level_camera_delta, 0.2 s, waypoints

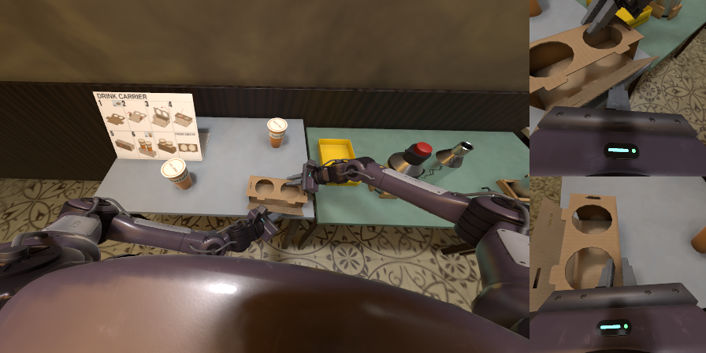R 106 649 391, -74 64 21, 14 -17 98, 14. L 48 668 250, 61 58 55, 67 0 -74, 0. Base. Camera 710, 0 84 54, 100 0 0

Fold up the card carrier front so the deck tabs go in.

R500503498499500501540 L488509487500500500501 B500500500
